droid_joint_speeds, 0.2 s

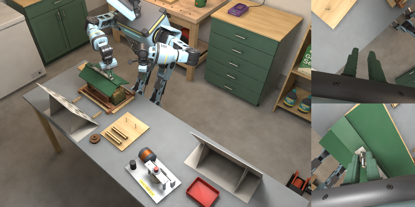R joints 132 -7 -104 71 -68 81 6, 482 104 242, 1 1 -100, 92 -38 0, 13. L joints 144 72 -100 116 -73 103 -12, 403 369 317, 0 0 -100, -84 -54 -1, 20. Torso joints 433. Base. Camera 1304 1346 1440, -50 -49 -72, -68 73 -3

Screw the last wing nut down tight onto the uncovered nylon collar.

[0.12, -0.04, -0.15, 0.00, 0.17, -0.11, 1.91, 0.94, 0.00, 0.00, 0.00, 0.00, 0.00, 0.00, 0.00, 0.82, -0.001, 0.000, 0.000, 0.00]
